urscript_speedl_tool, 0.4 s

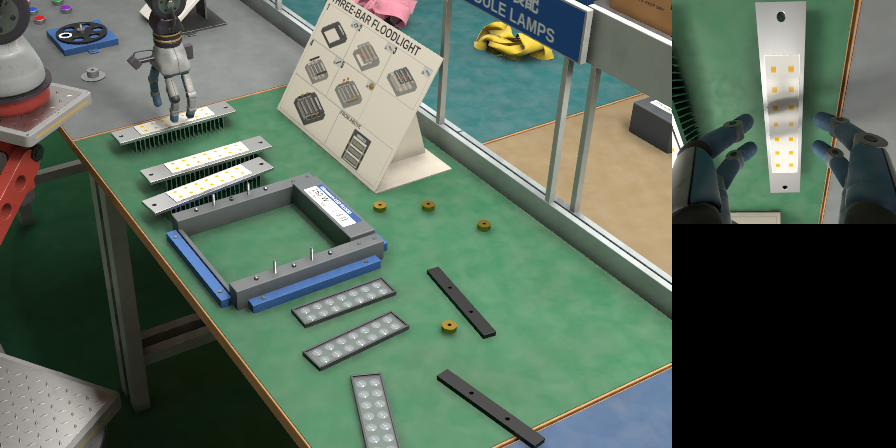R -352 1054 2014, -1 100 0, -53 0 84, 66, tips 18 -41 147, 18 41 147, -18 41 147, -18 -41 147. Base. Camera 1128, 0 56 83, 100 0 0

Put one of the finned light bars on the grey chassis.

speedl(in_tool([0.001, 0.000, 0.025, 0.01, -0.01, 0.00]), a=5)
rq_move(120)
set_thumb([0.000, 0.000, 0.000])
set_index([0.000, 0.000, 0.000])
set_middle([0.000, 0.000, 0.000])
set_ring([0.000, 0.000, 0.000])
set_base([0.000, 0.000, 0.000])
